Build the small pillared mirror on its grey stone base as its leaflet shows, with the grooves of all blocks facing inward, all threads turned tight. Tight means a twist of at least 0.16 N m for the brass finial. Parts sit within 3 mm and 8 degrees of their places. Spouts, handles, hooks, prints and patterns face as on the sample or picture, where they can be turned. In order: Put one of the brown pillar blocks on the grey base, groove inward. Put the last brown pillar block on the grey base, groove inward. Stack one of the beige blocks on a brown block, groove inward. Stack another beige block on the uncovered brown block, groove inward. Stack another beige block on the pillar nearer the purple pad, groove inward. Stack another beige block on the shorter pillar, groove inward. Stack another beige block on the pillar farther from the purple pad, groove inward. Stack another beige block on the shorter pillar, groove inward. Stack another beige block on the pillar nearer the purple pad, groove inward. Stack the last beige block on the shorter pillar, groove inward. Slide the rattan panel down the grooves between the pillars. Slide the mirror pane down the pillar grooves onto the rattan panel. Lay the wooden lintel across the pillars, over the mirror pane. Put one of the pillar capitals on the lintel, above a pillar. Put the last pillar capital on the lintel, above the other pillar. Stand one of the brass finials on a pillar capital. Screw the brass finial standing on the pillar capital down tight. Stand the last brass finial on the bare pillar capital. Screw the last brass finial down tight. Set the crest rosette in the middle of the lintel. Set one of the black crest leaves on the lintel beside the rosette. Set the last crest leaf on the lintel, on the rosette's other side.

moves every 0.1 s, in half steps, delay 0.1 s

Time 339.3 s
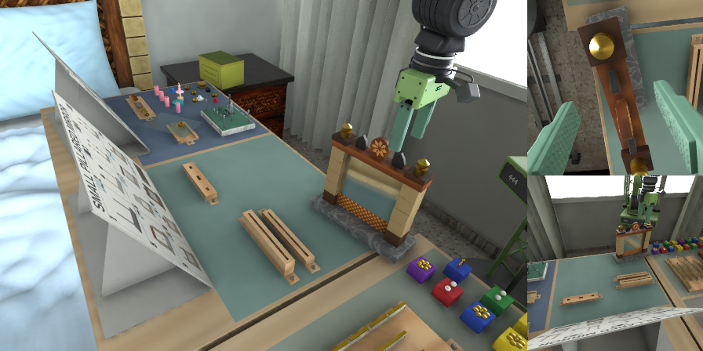C536 R578577392500600500425500434070e664439415

R500454500
R500472500
R498490500
hold
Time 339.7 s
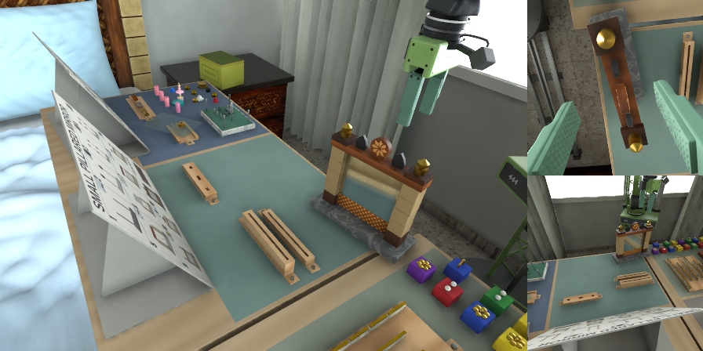C536 R578568392500600500425500434070e668437416

R500500500
hold
hold
hold
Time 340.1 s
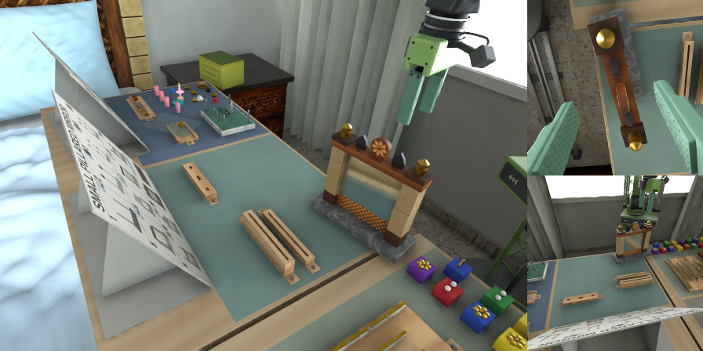C536 R578568392500600500425500434070e669437416

hold
hold
hold
hold
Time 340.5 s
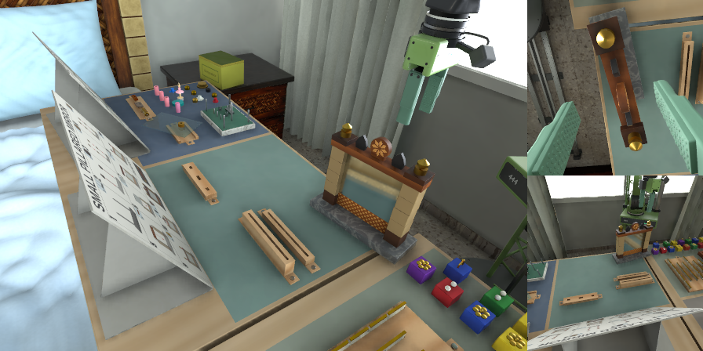C536 R578568392500600500425500434070e669437416

done
